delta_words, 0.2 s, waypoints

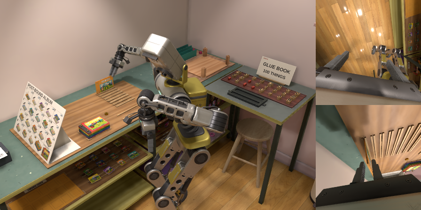R -351 1067 2100, -40 82 -41, 70 -1 -71, 20. L -54 856 1065, 0 100 0, -25 0 97, 110. Base. Camera 1185, -1 54 84, 100 1 0

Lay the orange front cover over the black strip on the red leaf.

R down 3 L right 0 B500500500
